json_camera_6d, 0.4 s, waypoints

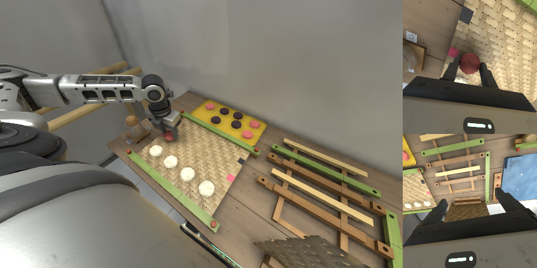R 404 25 145, 0 66 75, 85 39 -34, 110. L -128 -1 542, 3 61 79, 90 32 -28, 46. Base. Head 31 49. Camera 1222, 0 -66 -75
{"right": {"position": [0.404, 0.025, 0.145], "rotation": [0.520, -0.641, 0.565, 0.854, 0.390, -0.344], "gripper": 0.110}, "left": {"position": [-0.128, -0.001, 0.542], "rotation": [0.427, -0.725, 0.540, 0.904, 0.321, -0.284], "gripper": 0.046}, "base": [0.000, 0.000, 0.000], "head": [0.546, 0.847]}

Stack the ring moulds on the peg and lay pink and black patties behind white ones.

{"right": {"position": [0.404, 0.025, 0.145], "rotation": [0.520, -0.641, 0.565, 0.854, 0.390, -0.344], "gripper": 0.110}, "left": {"position": [-0.128, 0.010, 0.555], "rotation": [0.427, -0.725, 0.541, 0.904, 0.321, -0.283], "gripper": 0.045}, "base": [0.000, 0.000, 0.000], "head": [0.544, 0.846]}
